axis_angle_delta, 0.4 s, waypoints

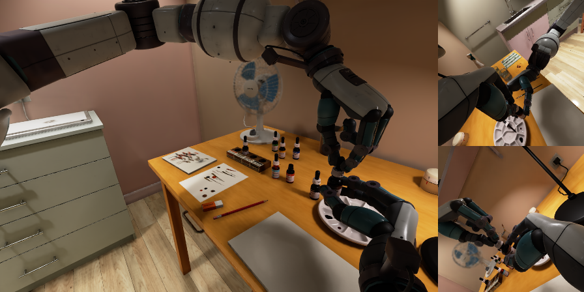R 673 -109 154, 34 94 -4, 94 -34 1, 19, tips 21 36 153, 34 74 154, 8 75 154. L 672 -105 219, -2 0 -100, 3 100 0, 0, tips 20 -47 152, 24 -70 154, 9 -55 80. Base. Camera 306 -256 410, 50 77 -40, 82 -57 -7

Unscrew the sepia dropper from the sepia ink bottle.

right position: 0.0 -0.1 0.1; rotation: -0.66 -0.08 -0.75 0.1; gripper: 0.3; thumb: 0.5 3.1 -1.1; index: -0.4 -1.8 -0.7; middle: -0.1 -1.2 -0.5
left position: 0.0 0.0 0.1; rotation: -0.01 -0.01 1.00 28.8; thumb: 0.3 -1.5 -0.5; index: 0.2 1.3 -0.5; middle: 0.0 0.0 -0.2
base: 0.0 0.0 0.0
